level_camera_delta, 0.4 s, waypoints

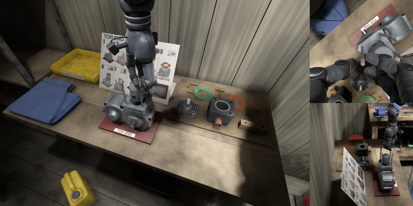R -40 321 381, 0 100 0, -49 0 87, 13, tips 0 -19 176, 15 18 178, -15 16 178. Base. Camera 606, 0 74 68, 100 0 0

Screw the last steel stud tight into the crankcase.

R496499504501414500499t500500500i500500500m500501500 B500500500
